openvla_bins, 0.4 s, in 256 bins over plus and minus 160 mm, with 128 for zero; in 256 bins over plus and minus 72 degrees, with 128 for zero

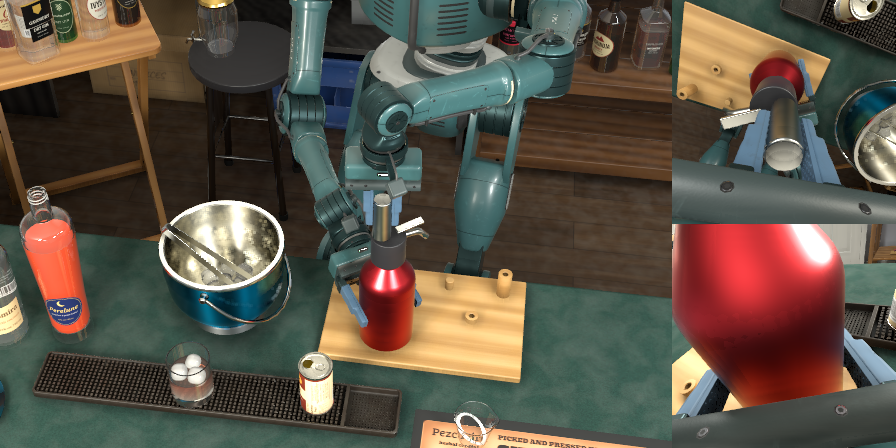R 88 140 1837, 43 79 -44, -90 31 -31, 90. L 71 -13 1694, 1 71 70, -100 -2 4, 28. Base. Camera 1467, -1 -72 -70

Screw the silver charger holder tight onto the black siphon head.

128 128 128 128 128 128 195 128 128 128 129 154 153 0 128 128 128
